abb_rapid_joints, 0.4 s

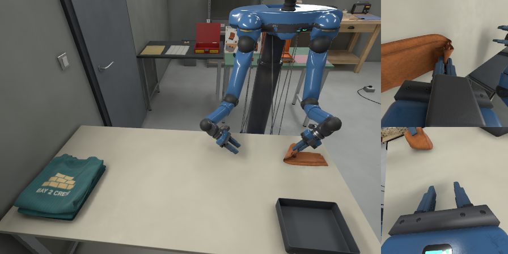R joints 29 20 78 59 -104 90, 553 -269 56, 26 81 -53, 95 -30 0, 45. L joints -3 18 92 37 -103 -3, 547 59 65, 4 -60 -80, -30 -77 56, 9. Torso joints 597. Base. Camera 1444 -433 907, -78 -9 -62, -9 100 -3
T_ROB_R: MoveAbsJ [29.3,19.5,77.8,58.7,-103.7,90.0], vmax, fine, tool0;
T_ROB_R: g_MoveTo 45.4;
T_ROB_L: MoveAbsJ [-3.0,18.3,92.2,37.4,-102.5,-3.1], vmax, fine, tool0;
T_ROB_L: g_MoveTo 8.7;
Set_torso [596.6];
Set_base [0.0,0.0,0.0];

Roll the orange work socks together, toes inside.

T_ROB_L: MoveAbsJ [3.6,16.8,87.6,49.1,-98.0,-1.8], vmax, fine, tool0;
T_ROB_L: g_MoveTo 4.4;
